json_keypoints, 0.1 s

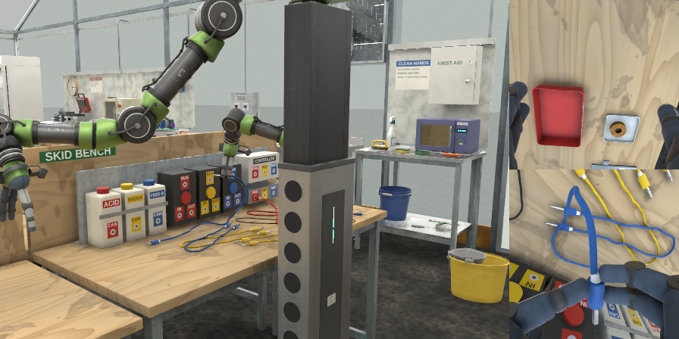R 381 -106 214, 4 19 -98, -65 75 12, 7, tips 0 -12 127, 12 12 130, -12 14 131. L 317 715 221, 0 0 -100, -100 0 0, 126, tips 0 75 145, 12 -74 147, -12 -74 147. Base. Camera -932 1218 546, 65 -74 -16, -75 -66 0
{"right": {"points": [376.5, -128.9, 331.8, 390.2, -116.0, 212.5, 372.5, -95.5, 215.8], "thumb": [0.0, -11.5, 127.0], "index": [11.5, 12.1, 129.6], "middle": [-11.5, 13.6, 130.7]}, "left": {"points": [317.4, 714.9, 340.9, 244.2, 714.6, 221.1, 390.3, 714.7, 220.8], "thumb": [0.0, 75.2, 145.4], "index": [11.5, -74.1, 146.5], "middle": [-11.5, -74.1, 146.5]}, "base": [0.0, 0.0, 0.000]}

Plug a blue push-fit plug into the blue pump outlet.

{"right": {"points": [374.6, -189.0, 318.9, 387.6, -174.4, 200.1, 378.1, -157.0, 202.8], "thumb": [0.0, 1.9, 118.3], "index": [11.5, 1.7, 124.1], "middle": [-11.5, -0.5, 122.7]}, "left": {"points": [317.6, 715.1, 340.7, 244.3, 714.8, 220.9, 390.4, 714.9, 220.6]}, "base": [0.1, 0.0, 0.000]}
